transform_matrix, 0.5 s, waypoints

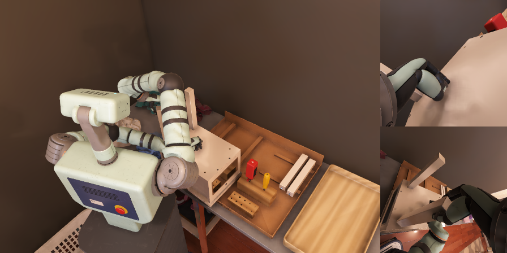R 421 26 482, -6 -12 -99, 55 -83 7, 27, tips 15 19 104, 18 60 106, 4 59 105. L 453 -140 244, 36 -23 -91, -76 49 -43, 0, tips 18 -37 67, 14 -40 105, 5 -37 62. Base. Camera -495 -522 1373, 66 30 -69, 32 -94 -9
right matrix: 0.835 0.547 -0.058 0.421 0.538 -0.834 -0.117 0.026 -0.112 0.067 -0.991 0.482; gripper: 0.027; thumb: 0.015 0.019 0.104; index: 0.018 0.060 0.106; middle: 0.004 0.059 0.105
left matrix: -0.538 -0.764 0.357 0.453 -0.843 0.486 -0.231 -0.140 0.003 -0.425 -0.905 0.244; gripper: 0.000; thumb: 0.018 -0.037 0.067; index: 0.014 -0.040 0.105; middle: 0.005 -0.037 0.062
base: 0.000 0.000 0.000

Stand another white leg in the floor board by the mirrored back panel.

right matrix: 0.835 0.547 -0.057 0.423 0.538 -0.834 -0.118 0.025 -0.112 0.068 -0.991 0.482; gripper: 0.034; thumb: 0.015 0.015 0.105; index: 0.018 0.062 0.106; middle: 0.004 0.063 0.106
left matrix: -0.537 -0.768 0.348 0.453 -0.844 0.490 -0.220 -0.139 -0.001 -0.412 -0.911 0.233; index: 0.016 -0.031 0.101; middle: 0.004 -0.036 0.062
